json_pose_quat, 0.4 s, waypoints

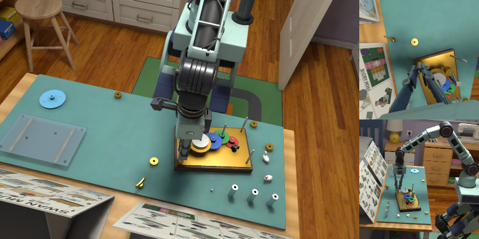R 560 34 99, 1 0 -100, -98 -21 -1, 14. Base. Camera 980 57 772, -61 -7 -79, -22 97 9
{"arm": {"position": [0.560, 0.034, 0.099], "rotation": [0.003, -0.779, 0.627, -0.004], "gripper": 0.014}, "base": [0.000, 0.000, 0.000]}

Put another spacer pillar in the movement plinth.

{"arm": {"position": [0.560, 0.034, 0.101], "gripper": 0.029}}
